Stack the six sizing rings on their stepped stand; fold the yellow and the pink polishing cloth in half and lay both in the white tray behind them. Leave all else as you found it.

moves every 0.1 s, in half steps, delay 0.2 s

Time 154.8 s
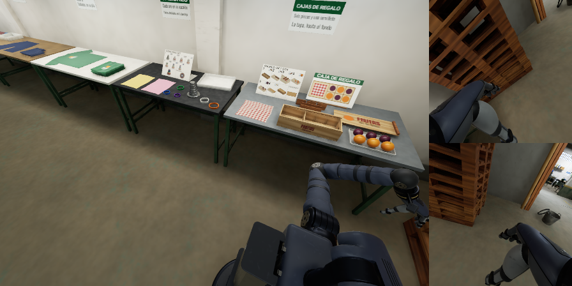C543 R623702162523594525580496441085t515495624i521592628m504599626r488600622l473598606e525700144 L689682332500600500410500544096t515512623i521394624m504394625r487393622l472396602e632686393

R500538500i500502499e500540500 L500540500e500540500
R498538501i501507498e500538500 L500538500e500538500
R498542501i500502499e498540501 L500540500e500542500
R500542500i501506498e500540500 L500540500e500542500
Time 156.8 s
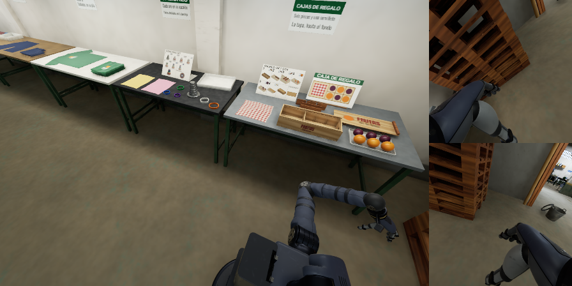C543 R623744163523594525580496441086t515495624i521593628m504599626r488600622l473598606e526741144 L689724332500600500410500544096t515512623i521394624m504394625r487393622l472396602e632727393

Ri500502499
Ri501507498
Ri500502499
R500502500i501507498
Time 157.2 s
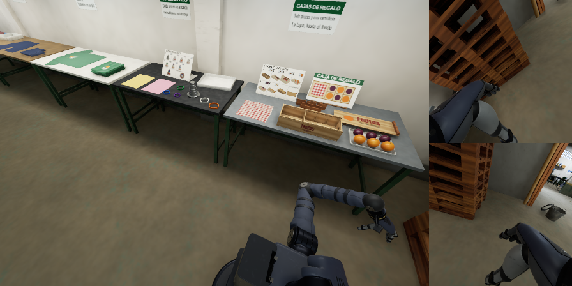C543 R623745162523594525580496440086t515495624i520593628m504599626r488600622l473598606e526742144 L689725332500600500410500544096t515512623i521394624m504394625r487393622l472396602e633728393

Ri500502499 L500502500
R500506500i500506498 L500506500
R500512500i500502499e500514500 L500512500e500512500
R500520500i500506498e500522500 L500520500e500520500
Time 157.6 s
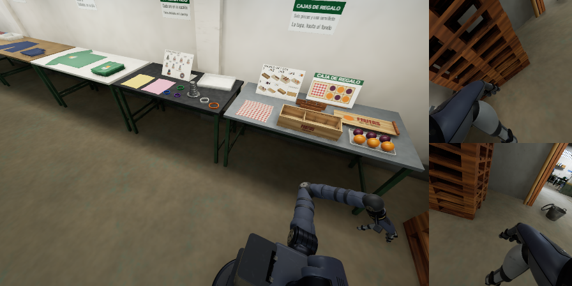C543 R623745162523594525580496441086t515495624i521593628m504599626r488600622l473598606e526742144 L689725332500600500410500544096t515512623i521394624m504394625r487393622l472396602e633728393

R500528500i500502499e500530500 L500526500e500528500
R500532500i501507498e500534500 L500532500e500534500
R498540501i500502499e498540501 L497542499e498540501
R500548500i500507498e497542502 L500548500e498546501
